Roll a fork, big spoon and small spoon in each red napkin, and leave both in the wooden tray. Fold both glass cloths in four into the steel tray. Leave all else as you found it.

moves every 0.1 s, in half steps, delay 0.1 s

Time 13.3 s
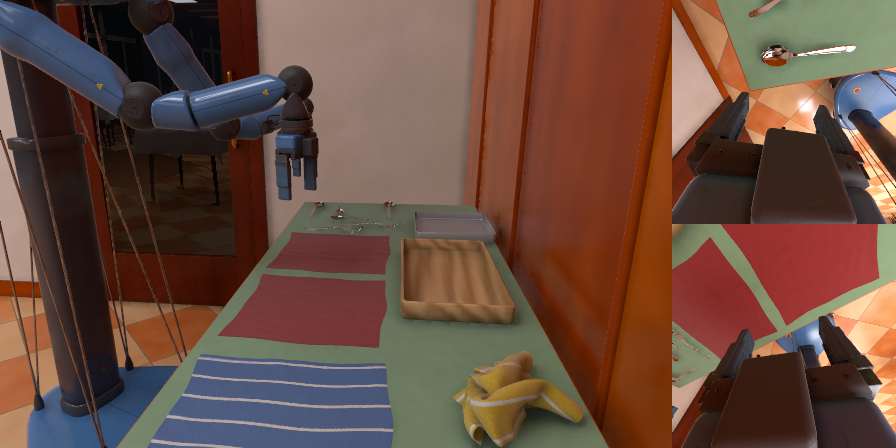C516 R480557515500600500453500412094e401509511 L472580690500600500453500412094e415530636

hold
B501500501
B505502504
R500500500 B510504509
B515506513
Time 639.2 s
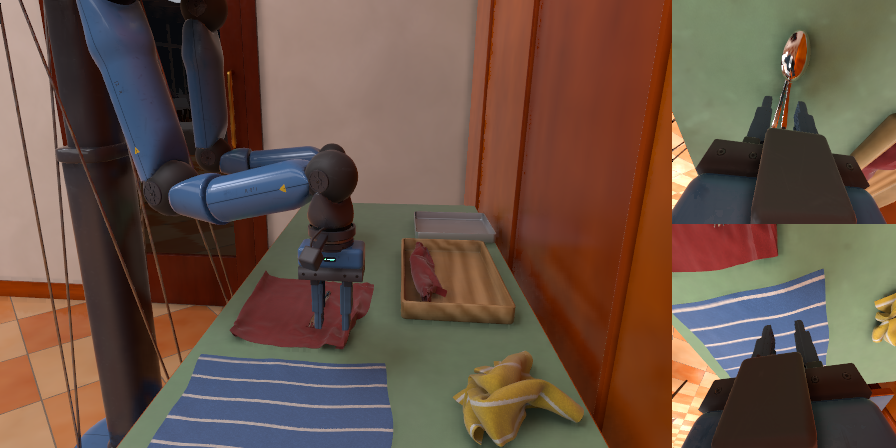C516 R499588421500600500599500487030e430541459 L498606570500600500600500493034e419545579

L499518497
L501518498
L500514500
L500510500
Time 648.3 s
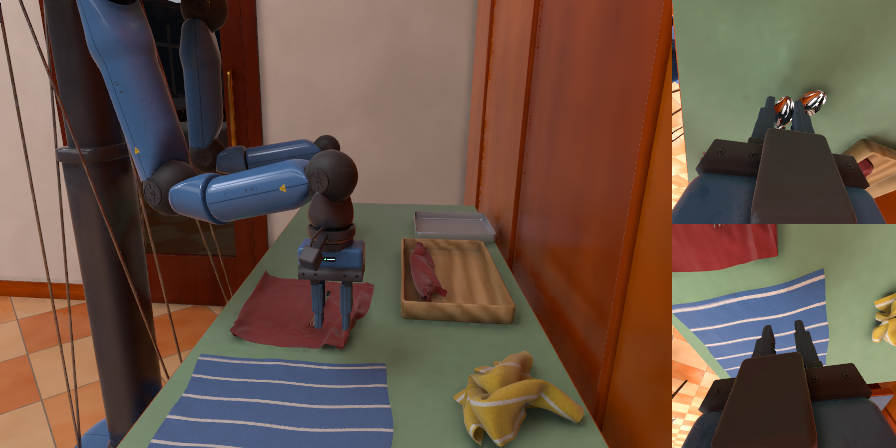C516 R499587421500600500599500487030e430541459 L494600583500600500599500512026e415545579

hold
hold
L502494488500510500500
L502488475500520500500
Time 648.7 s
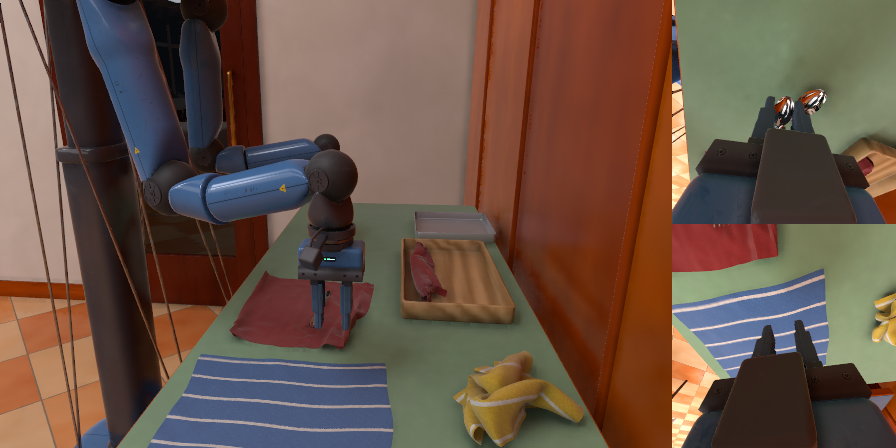C516 R499587421500600500599500487030e430541459 L494600582500600500600500508026e415545579

L500486468500526500500
L497488465500530500500
L498494463500530500500
L500498464499530502500
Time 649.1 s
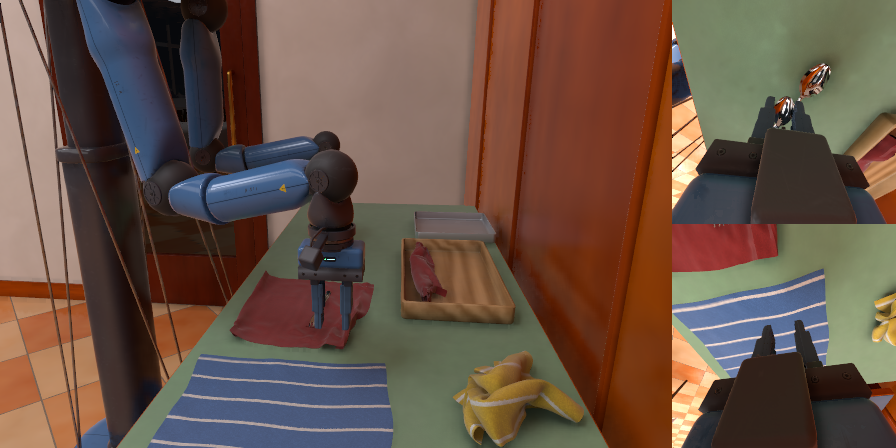C516 R499587421500600500599500487030e430541459 L494597574500600500599500486026e415545580

L500498464499530502500
L498500463500530500500
L497500461498532499500
L497500459498532499500
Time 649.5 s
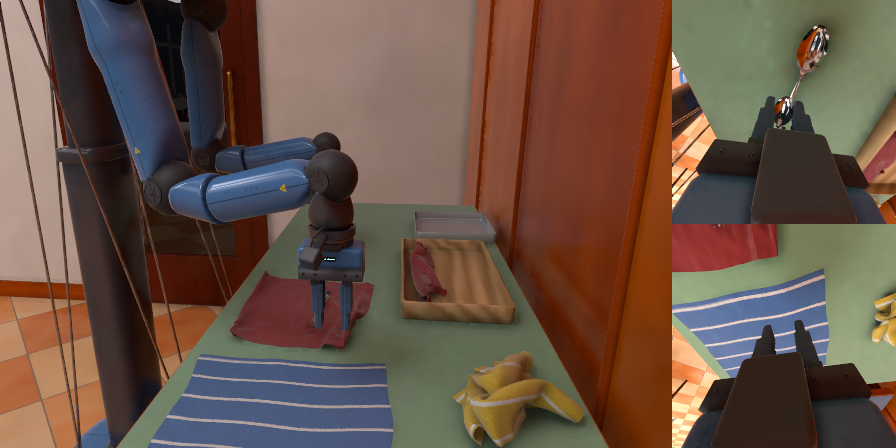C516 R499587421500600500599500487030e430541459 L494597567500600501594500466026e416545580

L499500460500532500500
L498500457500532500500
L498498457498534499500
L498498457498534499500
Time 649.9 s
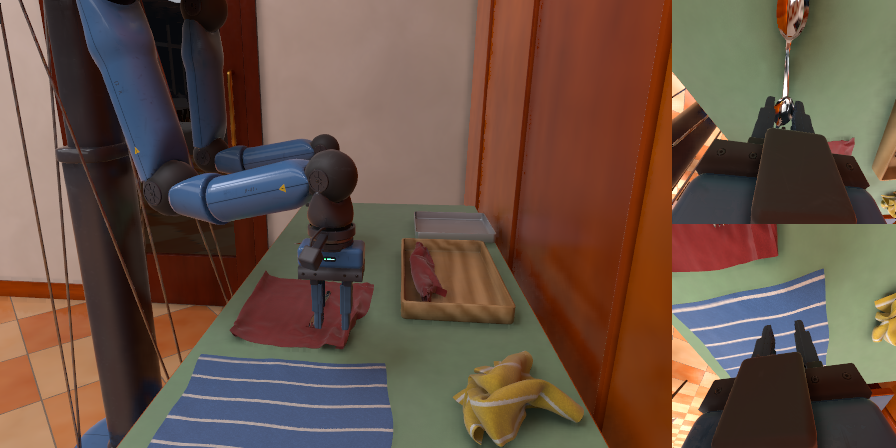C516 R499587421500600500599500487030e430541459 L494597557500600500582500443026e417545580

L499500455499534502500
L497500454499536502500
L497498454500536500500
L498498453500534500500
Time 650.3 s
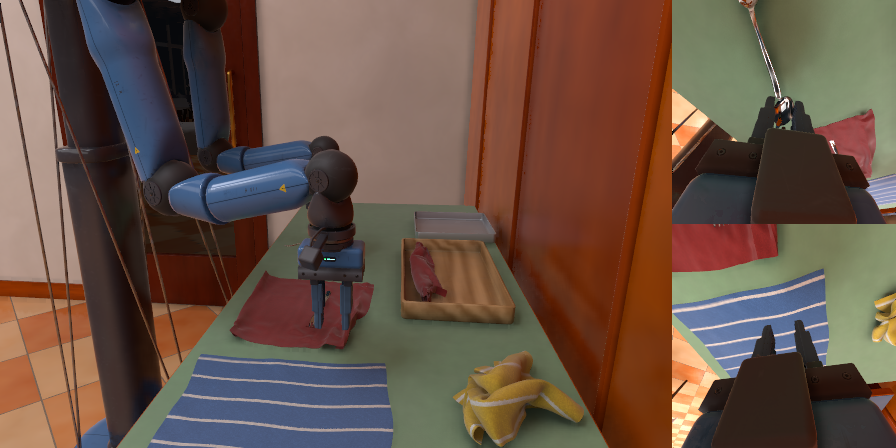C516 R499587421500600500599500487030e430541459 L493597547500600500564500423026e420545579

L498500453500534500500
L497500454498536499500
L497498454498536499500
L498500453500536500500
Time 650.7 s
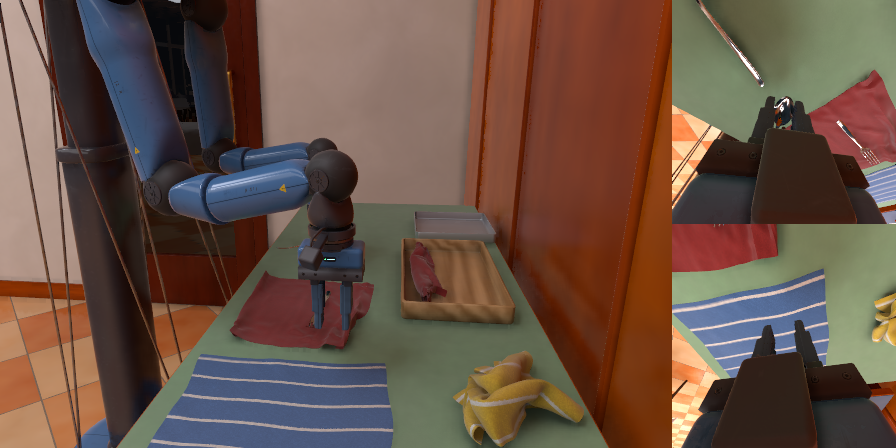C516 R499587421500600500599500487030e430541459 L493597535500600500537500407026e424545577

L498500453499536502500
L498498453499536502500
L496500452500536500500
L496500452498538499500
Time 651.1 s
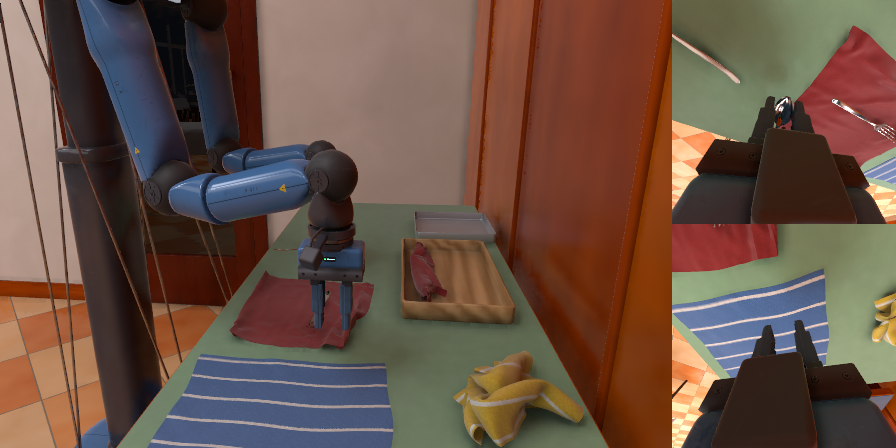C516 R499587421500600500599500487030e430541459 L492597526500600501513501401026e428544574

L498498453498536499500
L498498453500536500500
L498500453500536500500
L497500454500536500500
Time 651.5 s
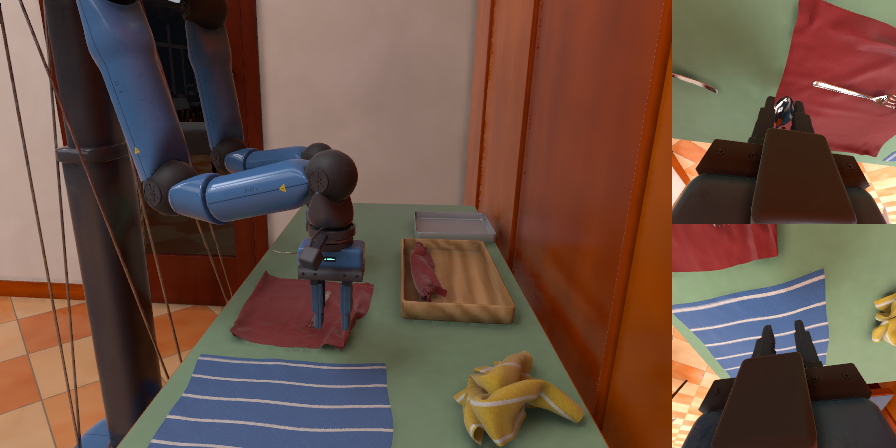C516 R499587421500600500599500487030e430541459 L492597514500600500481500402026e433543568

L497500454500534500500
L497500454499534502500
L497498454499534502500
L496498456498534499500
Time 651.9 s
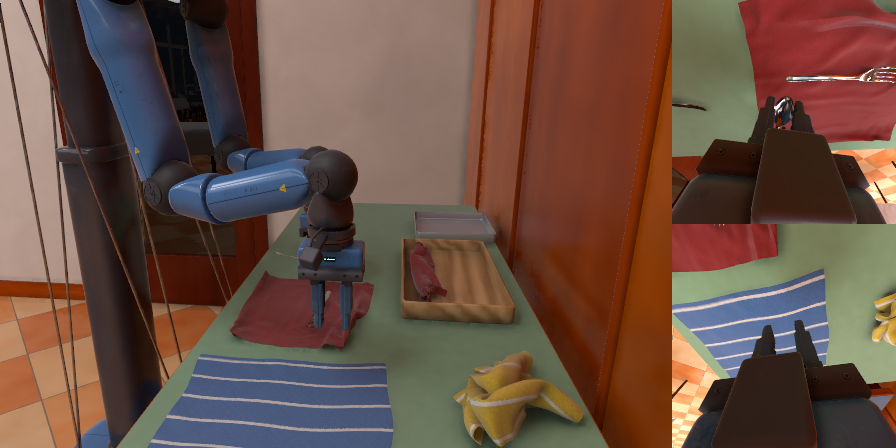C516 R499587421500600500599500487030e430541459 L491598505500600500458500409026e436542563

L496500456498534499500
L498500457500534500500
L497500459500532500500
L497498459500532500500
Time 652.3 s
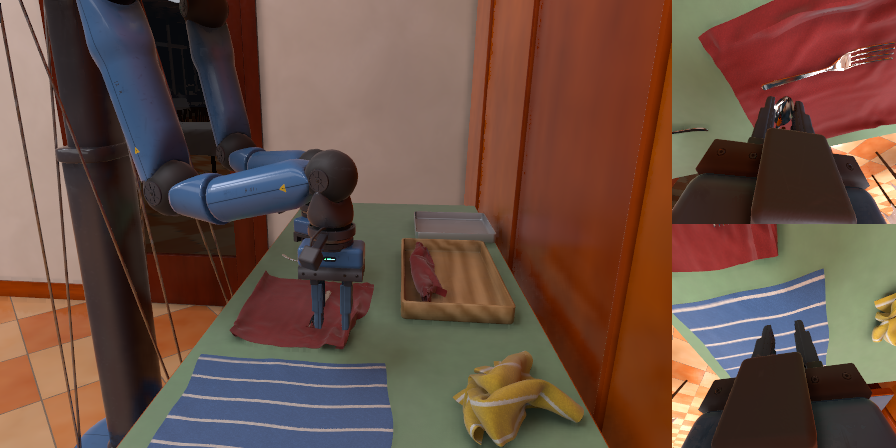C516 R499587421500600500599500487030e430541459 L490598494500600500434500425026e440539556

L497498461500532500500
L498500463500530500500
L498500463500530500500
L497500465500530500500
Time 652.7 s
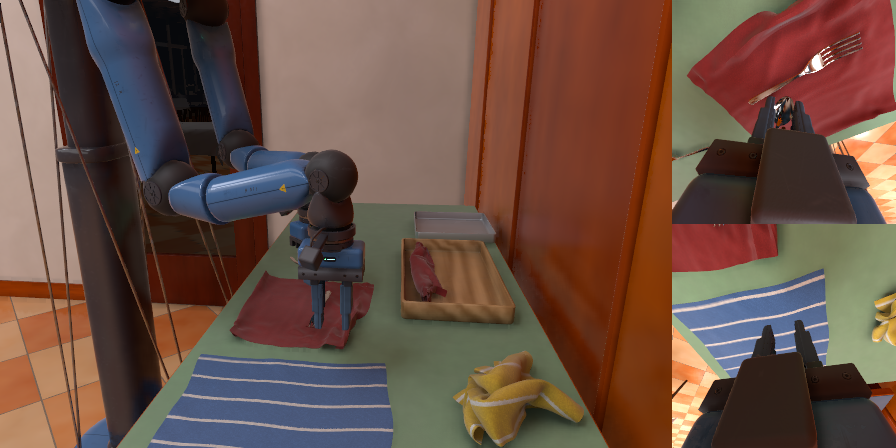C516 R499587421500600500599500487030e430541459 L490598486500600501419500441026e442537551

L497500465498528499500
L499498466498526499500
L498498470500526500500
L498500470500526500500
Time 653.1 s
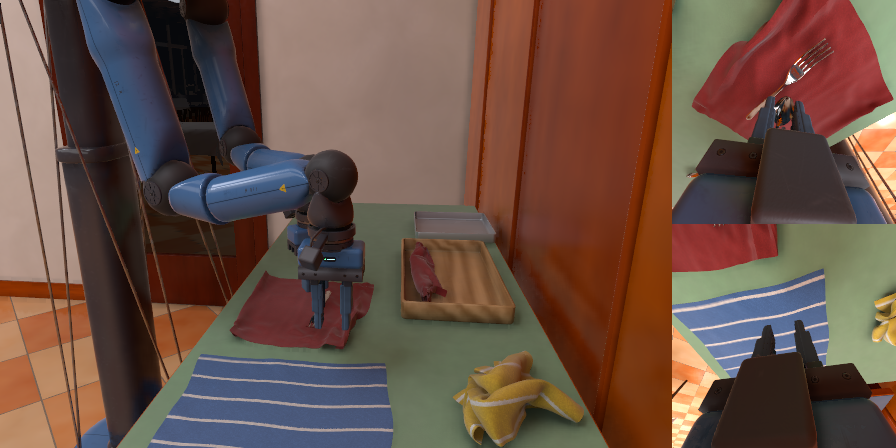C516 R499587421500600500599500487030e430541459 L490598478500600500407500462026e445534544

L499500472500526500500
L500500475500524500500
L500500477500522500500
L499500478500520500500
